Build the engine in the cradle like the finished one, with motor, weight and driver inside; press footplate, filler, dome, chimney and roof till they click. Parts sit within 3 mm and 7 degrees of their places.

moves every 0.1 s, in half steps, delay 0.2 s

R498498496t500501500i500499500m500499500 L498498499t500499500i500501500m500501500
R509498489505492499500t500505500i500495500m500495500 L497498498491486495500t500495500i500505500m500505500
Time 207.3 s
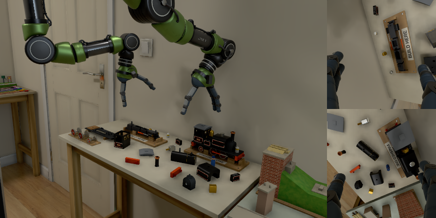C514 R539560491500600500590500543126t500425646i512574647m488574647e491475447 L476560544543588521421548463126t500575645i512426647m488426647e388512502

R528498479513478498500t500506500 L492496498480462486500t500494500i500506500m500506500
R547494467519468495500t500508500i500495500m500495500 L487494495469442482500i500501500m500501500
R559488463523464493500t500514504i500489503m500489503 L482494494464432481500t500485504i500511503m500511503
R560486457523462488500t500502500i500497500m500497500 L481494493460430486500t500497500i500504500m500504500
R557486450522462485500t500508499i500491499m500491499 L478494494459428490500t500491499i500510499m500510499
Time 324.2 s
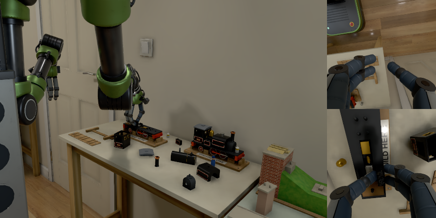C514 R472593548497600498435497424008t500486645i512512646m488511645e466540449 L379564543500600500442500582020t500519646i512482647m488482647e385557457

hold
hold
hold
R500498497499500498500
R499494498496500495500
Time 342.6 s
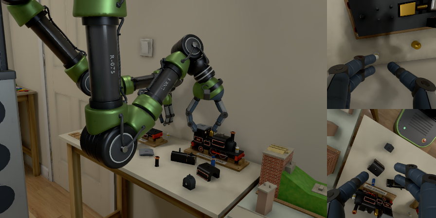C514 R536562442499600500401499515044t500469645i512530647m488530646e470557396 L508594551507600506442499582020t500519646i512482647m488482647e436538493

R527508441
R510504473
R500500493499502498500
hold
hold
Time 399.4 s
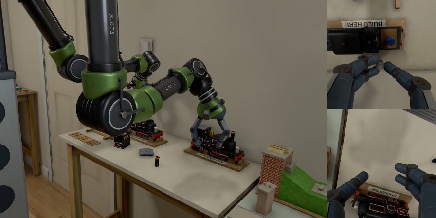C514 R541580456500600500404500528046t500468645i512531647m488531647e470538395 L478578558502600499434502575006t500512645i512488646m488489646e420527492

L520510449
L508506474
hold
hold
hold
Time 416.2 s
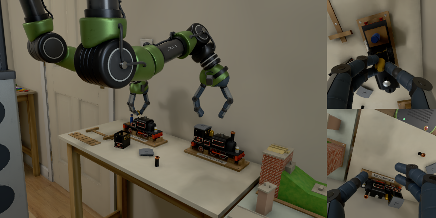C514 R541554456500600500404500528046t500468645i512531647m488531647e470512395 L476582552499600498587502549009t500513645i512487646m488488646e402509484

L499510498
L499504498
hold
hold
hold
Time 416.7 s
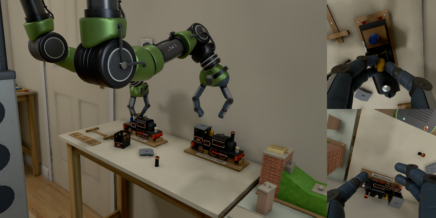C514 R541554456500600500404500528046t500468645i512531647m488531647e470512395 L476585553499600498587502549009t500513645i512487646m488488646e403509484

L499502498i500506498m500505498
L499506498t500496499i500504499m500504499
L499508498t500499500i500501500m500501500
Lt500501500i500499500m500499500
Lt500502500i500497500m500498500
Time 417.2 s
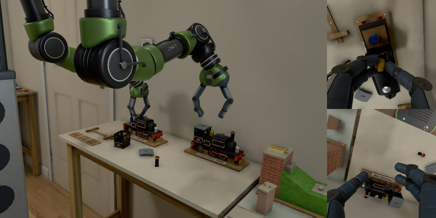C514 R541553456500600500404500528046t500468645i512531647m488531647e470512395 L476586552499600498587502549009t500514645i512487646m488488646e403509484

L497498500t500503500i500496500m500496500
L498484501t500504500i500495500m500495500
L500468500t500504500
L499458498m500496500
L495458496t500504500i500497500m500495500
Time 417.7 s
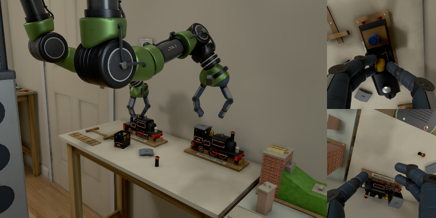C514 R541554456500600500404500528046t500468645i512531647m488531647e470512395 L476585553499600498587501549017t500517645i512482646m488484646e403509484

L482468488t500512500i500489500m500488500
L467480482502500499500t500512500i500488500m500488500
L458490476
L458498476503500500500
L471506484
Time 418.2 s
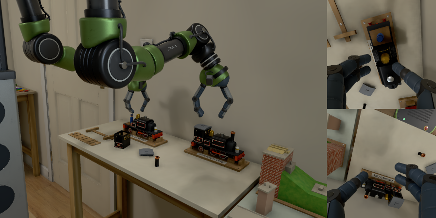C514 R541554456500600500404500528046t500468645i512531647m488531647e470512395 L473578551500600499587501549040t500529645i512472646m488472646e399510481

L484512492
L495516496
L499518498
L499518498
L495522496
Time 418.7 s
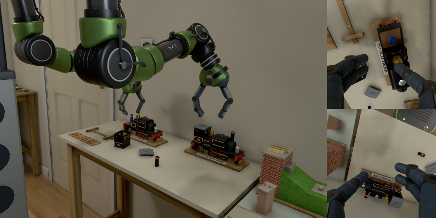C514 R541553456500600500404500528046t500468645i512531647m488531647e470512395 L468580548499600500587501549045t500531645i512469646m488469646e395511477

L493526493t500503501
L490532493i500500501
L490538493t500504502
L489542491
L489542491t500505503
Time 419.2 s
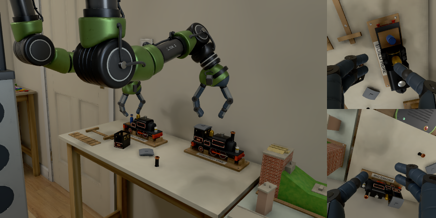C514 R541553455500600500404500528046t500468645i512531647m488531647e470512395 L468581548502600502587497549044t500530644i512469646m488469646e395511477

L487542489
Lt500507504
hold
L489542491t500507504
Lt500508504
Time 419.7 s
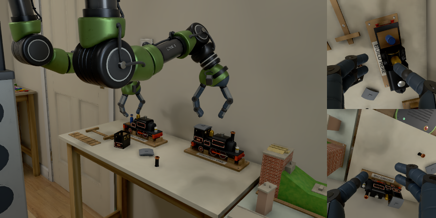C514 R541553455500600500404500528046t500468645i512531647m488531647e470512395 L468581548504600503587495549043t500530644i512469647m488469646e394511476

Lt500508504
L489542491
L490534493t500509504
L492524496t500509504
L496514498t500509504
L499504498
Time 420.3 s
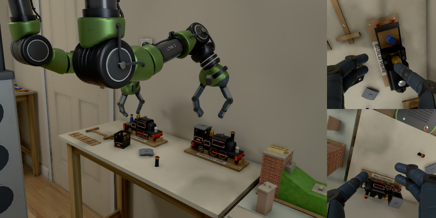C514 R541553455500600500404500528046t500468645i512531647m488531647e470512395 L468581548504600503587495549045t500531645i512469647m488469646e394511476

L500494500
L504486495495504506500t500496500i500505499m500504500
L513478473496526505500t500492498i500506500
L521472448500548503500t500487497i500509500m500508500
L528476423498568501500t500489498i500505500m500504500
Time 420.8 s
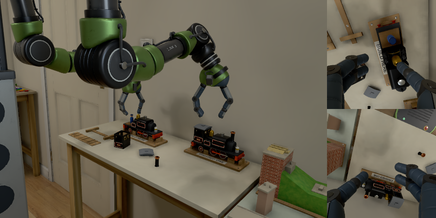C514 R541554456500600500404500528046t500468645i512531647m488531647e470512395 L468579548500600500588500548047t500535648i512471647m488471646e394511476

L533482409500578500500i500505500m500504500
L540488405500582500500i500504500m500504501
L540494402500584500500t500497499i500502499m500501500
L542500401497584500500t500494498i500504499m500504499
L542504401497584500500t500499500i500501500m500502500
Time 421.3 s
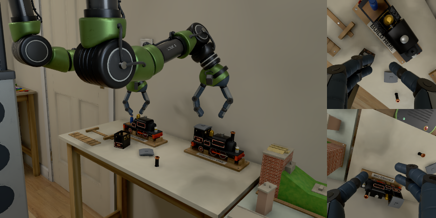C514 R541553456500600500404500528046t500468645i512531647m488531647e470512395 L476575529499600501599501490026t500522646i512479647m488478647e394511474

L541508399497582500500
L541512399499582498500t500503501
L541516396499582498500
L542522398497584500500t500501500
L542528398498584501500
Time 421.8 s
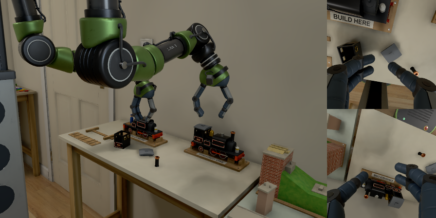C514 R541553456500600500404500528046t500468645i512531647m488531647e470512395 L485577509499600501578501438024t500521646i512480647m488479647e397511474

L541536399498582501500
L541546399497582500500
L539556400497580500500
L534564414499572498500
L526564430499558498500
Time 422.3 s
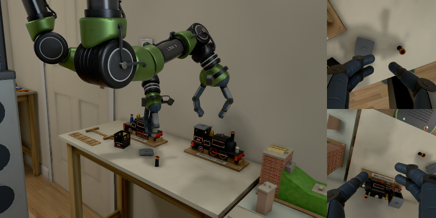C514 R541553456500600500404500528046t500468645i512531647m488531647e470512395 L495586485499600501520501402024t500521646i512480647m488479647e413508475

L516544457499536498500
hold
L499504496
hold
L496500501500500500500
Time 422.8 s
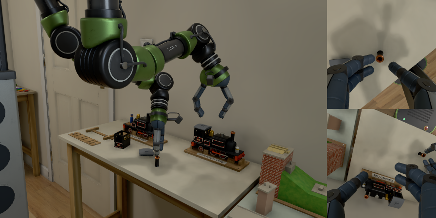C514 R541554456500600500404500528046t500468645i512531647m488531647e470512395 L499595475500600500492500400024t500521646i512480647m488479647e423504475

hold
hold
L500524500
L498548501
R497498500 L498558501
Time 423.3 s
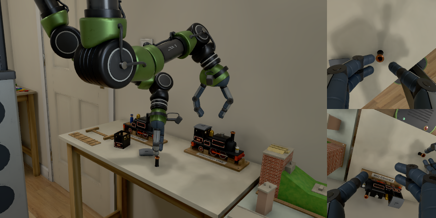C514 R541553456500600500404500528046t500468645i512531647m488531647e470512395 L499596475500600500492500400024t500521646i512480647m488479647e424503475

L497550500t500496500i500504500m500505500
L499532498t500495500i500505500
L497516500500502500500t500495500i500505500m500506500
L497504500t500495500i500505500m500506500
Lt500495500i500505500m500506500
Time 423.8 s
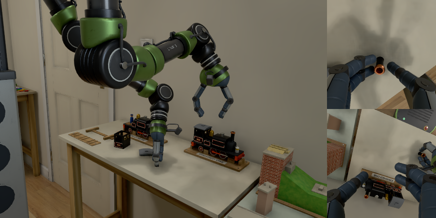C514 R541553456500600500404500528046t500468645i512531647m488531647e470512395 L499606475500600500492500400017t500518646i512483647m488483647e432499477

Lt500495500i500505500m500505500
Lt500497499i500502499m500502499
Lt500495498i500504498m500504498
L497496500t500495498m500504498
L497486500
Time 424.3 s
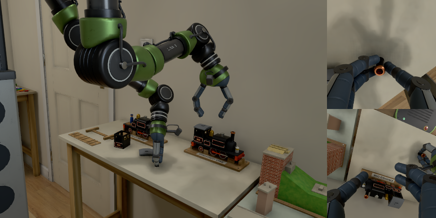C514 R541553456500600500404500528046t500468645i512531647m488531647e470512395 L499606475500600500491500400005t500512645i512489646m488490646e433498477

L497470500t500497499
L497446500i500504499
L497430500
L496442498
hold
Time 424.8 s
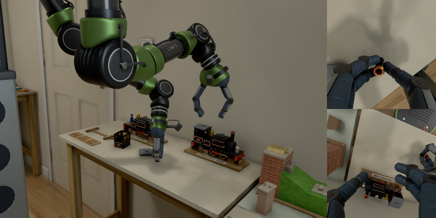C514 R541553456500600500404500528046t500468645i512531647m488531647e470512395 L499598475500600500492500400003t500510645i512489646m488491646e426503476

L497490500
hold
Lt500499499i500502499m500501500
hold
hold
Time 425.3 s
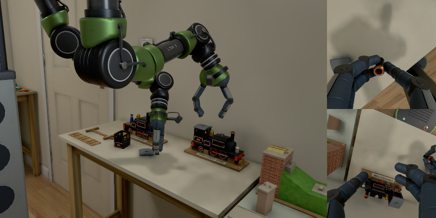C514 R541553456500600500404500528046t500468645i512531647m488531647e470512395 L499594475500600500492500400003t500511645i512489646m488491646e423504475

L495470521499524496500t500498500i500502500
L493442545501550492500
L490428569505568486500
L487434581509574486500t500497499i500503499
L490448591515574484500m500502500
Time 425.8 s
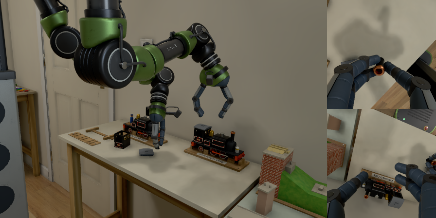C514 R541553456500600500404500528046t500468645i512531647m488531647e470512395 L499587482504600501469502405004t500511645i512489647m488491646e422504476

L497458598520574480500t500496498i500504498m500503499
L502468602523574481500
L503476604524574482500
L499482602523576491500t500497499
L494488601520576498500
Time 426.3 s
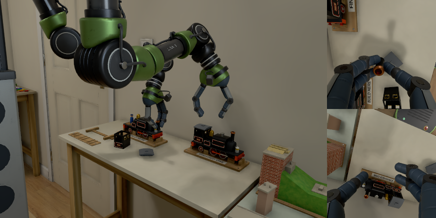C514 R541553456500600500404500528046t500468645i512531647m488531647e470512395 L499578503521597507424521438003t500510645i512490646m488491646e420504480

L483492596514576509500
L474498590511576519500
L469500587504576526500
L468506582501574529500
L473512579498574528500
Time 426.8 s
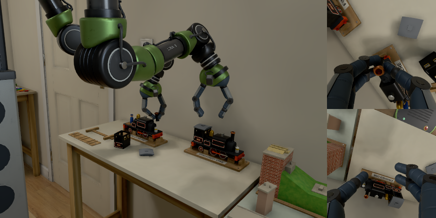C514 R541553456500600500404500528046t500468645i512531647m488531647e470512395 L495577524518598504402519492003t500511645i512490646m488491646e426501486

L480516571498570524500
L488512548499550516500
L495504524500526507500
L496500505i500503499m500501499
L497498500500502500500t500498500m500501500
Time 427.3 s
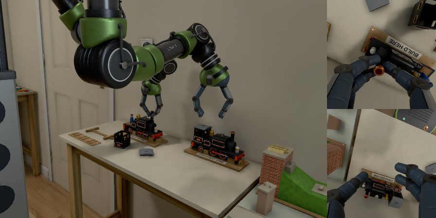C514 R541553456500600500404500528046t500468645i512531647m488531647e469512395 L491579537503600498406504534003t500511645i512490646m488491646e434494493

hold
Li500502499
hold
L500506500503500500500
L503512500504500499500
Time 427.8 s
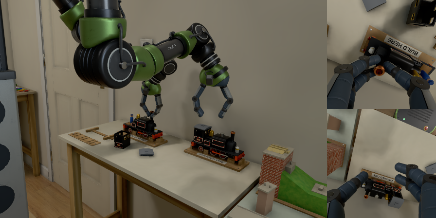C514 R541553456500600500404500528046t500468645i512531647m488531647e469512395 L491579538503600497407504536004t500511645i512489646m488491646e434494493

L502516499
L499516498503500500500
L499510498
hold
hold
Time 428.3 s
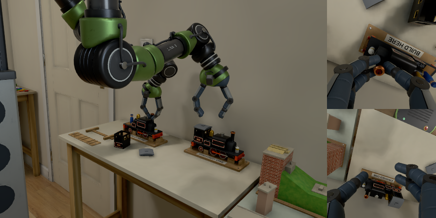C514 R541553456500600500404500528046t500468645i512531647m488531647e469512395 L491583538502600500407502536004t500511645i512489646m488491646e436492494

hold
L497504500
L497508500i500502500
L497508500t500499500i500501500m500501500
L497506500t500501500i500499500m500499500
Lt500503500i500498500m500497500
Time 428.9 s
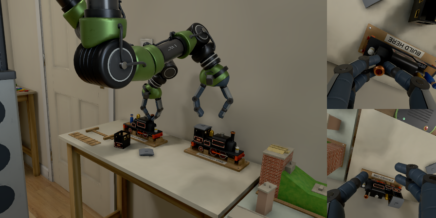C514 R541553456500600500404500528046t500468645i512531647m488531647e469512395 L492583538502600500407502536003t500511645i512489646m488491646e437491494

L497504500t500504500i500496500m500496500
L497502500t500506501i500495500m500495500
Lt500511501i500491500m500490500
Lt500512501i500493500m500493500
Lt500512501i500497500
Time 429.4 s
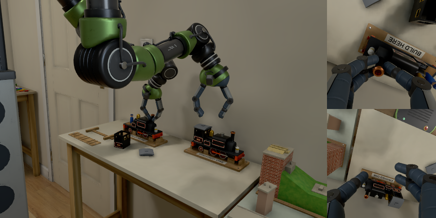C514 R541554456500600500404500528046t500468645i512531647m488531647e470512395 L492584538502600500407502536009t500512644i512485646m488487646e438491495

Lt500510501
L496500498
L496494498t500505502
L496484498
L496472498t500501501
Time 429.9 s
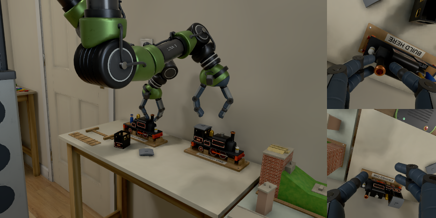C514 R541553456500600500404500528046t500468645i512531647m488531647e470512395 L492584538502600500407502536025t500523645i512481646m488481646e438491495

L496462498t500496500
L496458498t500494499
L500460497t500501499i500494500m500494500
L513470491500510500500t500509499i500488500m500488500
L529480482500520503500t500510500
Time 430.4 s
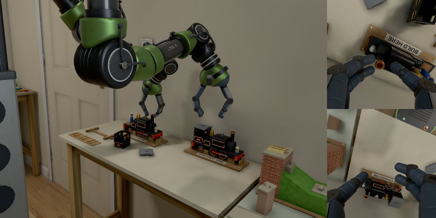C514 R541553456500600500404500528046t500468645i512531647m488531647e469512395 L492577538502600500407502536024t500522646i512481646m488481646e434495492

L537492476501526504500
L537498476501526504500
L524506482501518502500
L511510492
L500516497
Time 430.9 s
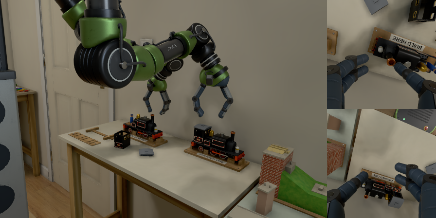C514 R541553456500600500404500528046t500468645i512531647m488531647e469512395 L498574534500600500413500549046t500532646i512469646m488469647e439492491

L497518500
L496518498
L496522495
L496528495
L496532495
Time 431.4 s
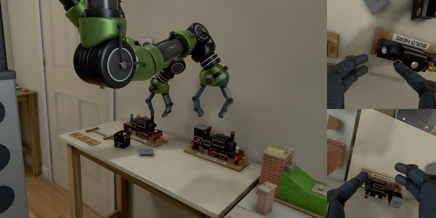C514 R541553455500600500404500528046t500468645i512531647m488531647e469512395 L499576534500600501414500551046t500532645i512469646m488469647e441490491

L495538496
L495544496t500499502
L494546495
hold
Lt500498503
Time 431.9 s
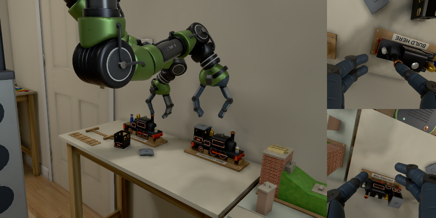C514 R541553455500600500404500528046t500468645i512531647m488531647e470512395 L500577533497600503414496551047t500533644i512469646m488469647e445486492

Lt500498504
Lt500497504
hold
hold
L492538499t500496503
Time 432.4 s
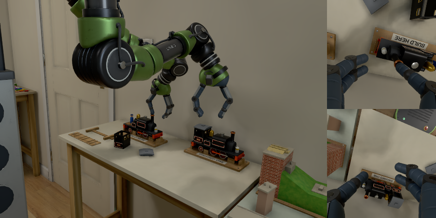C514 R541553455500600500404500528046t500468645i512531647m488531647e470512395 L500577533496600504414495551048t500534645i512469646m488469647e446485492

L491528501
L491518501t500495503
L491506501
L494496502
L492486496494504492500t500500501i500498500m500498500
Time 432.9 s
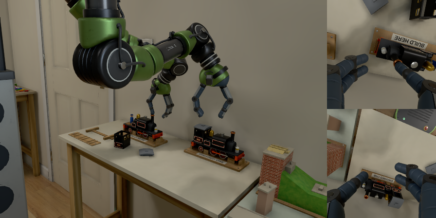C514 R541553455500600500404500528046t500468645i512531647m488531647e470512395 L499577533496600503414495551046t500532647i512469646m488469647e444487492

L487482475496524495500t500509500i500491500m500491500
L479482446498546497500t500510498
L469494419499566498500
L464512405499574498500t500504498m500497500
L461538402499578498500
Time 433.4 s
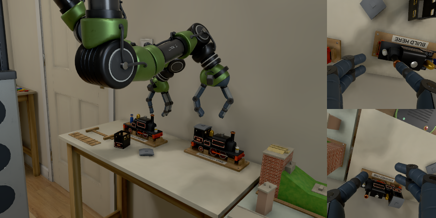C514 R542553456500600500404500528046t500468645i512531647m488531647e470512395 L498574530499600500421499561056t500537648i512463646m488463647e435496487

L464562405500576500500t500501499
L469584416500568500500
L474598430499558498500
L479602446499544498500
L485592462500530497500
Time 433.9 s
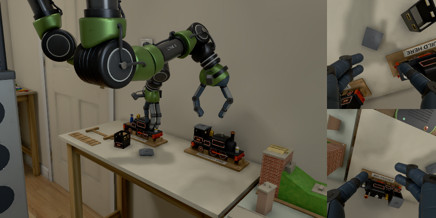C514 R541553456500600500404500528046t500468645i512531647m488531647e470512395 L490585508499600500470500595063t500541646i512460646m488460647e414508472

L492562479500516497500
L495530489
hold
L497500500500500500500
hold
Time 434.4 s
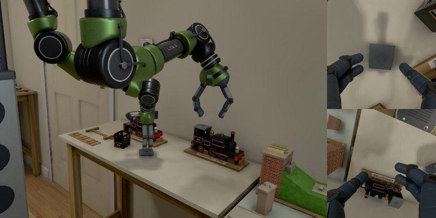C514 R541553456500600500404500528046t500468645i512531647m488531647e470512395 L488600502500600500488500599063t500541645i512460646m488460647e413508471

L498502501
L498516501
L498532501
L498540501
L498536501t500496500i500504500m500504500
L497524500t500495500i500505500m500505500
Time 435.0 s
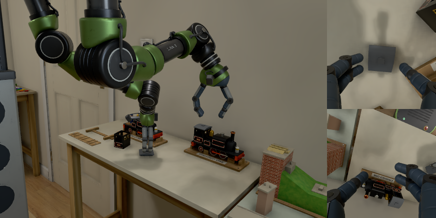C514 R541553456500600500404500528046t500468645i512531647m488531647e470512395 L488603502500600500488500599063t500541645i512460646m488460647e414507471

Lt500495500m500505500
Lt500495500i500505500m500505500
L497500500t500495500i500505500m500505500
hold
L497498500t500496499i500502500
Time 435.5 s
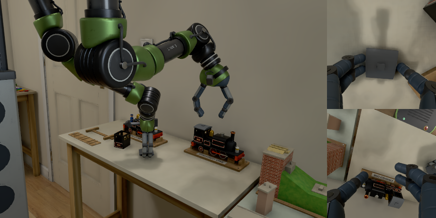C514 R541553456500600500404500528046t500468645i512531647m488531647e470512395 L488608502500600500488500599052t500535646i512466646m488466647e418506472

L497488500t500492498i500505499m500505499
L497472500t500489497i500507499m500508498
L499446498t500490498i500508499
L499428498t500489498i500509499m500510498
L497442500t500490498
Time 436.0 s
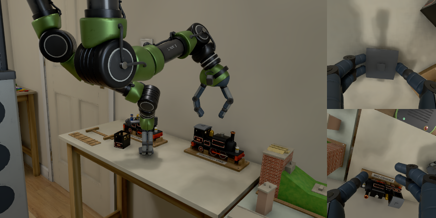C514 R541553456500600500404500528046t500468645i512531647m488531647e470512395 L488605502500600500488500599048t500532645i512467646m488467647e416507472

L497468500
Li500509498
hold
hold
hold
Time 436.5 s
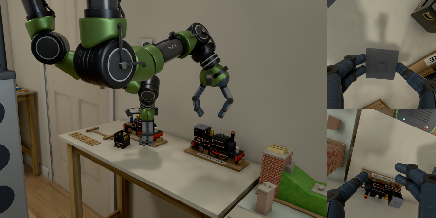C514 R541553456500600500404500528046t500468645i512531647m488531647e470512395 L488596502500600500488500599048t500532645i512467646m488467646e411508471

L481480511497480500500
L463460524493460497500
L445454537490442497500
L437464543489434498500
L434476545490432500500
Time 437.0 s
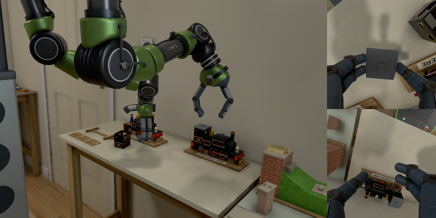C514 R541553456500600500404500528046t500468645i512531647m488531647e470512395 L483591505501600497469503595048t500532645i512467646m488467646e407509472

L432484546488432501500
L432490546488432501500
L432498546487432502500
L434506542488434504500
L441512538489440505500
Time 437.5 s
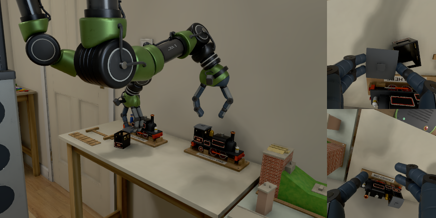C514 R541553456500600500404500528046t500468645i512531647m488531647e470512395 L469588516506599489426511566048t500532645i512467646m488467646e403510474

L459508525491460504500
L479504512
L492500503498494501500
hold
hold
